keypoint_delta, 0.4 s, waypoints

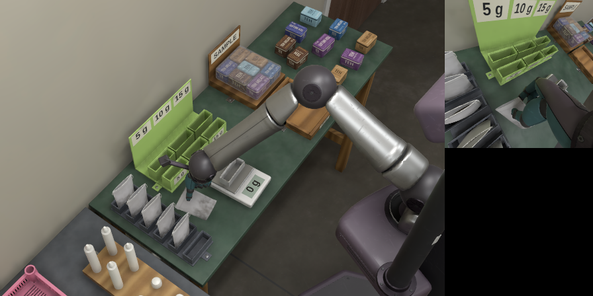R -92 1426 875, -21 94 -28, 10 30 95, 2, tips 16 33 123, 16 57 124, 6 44 64, -10 42 57, -22 41 53. Base. Camera 1497, 0 81 59, 100 0 0

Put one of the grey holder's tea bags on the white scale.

R500489500500501504499499495t500503499i500497499m500500501r500500500l501499500 B500500500
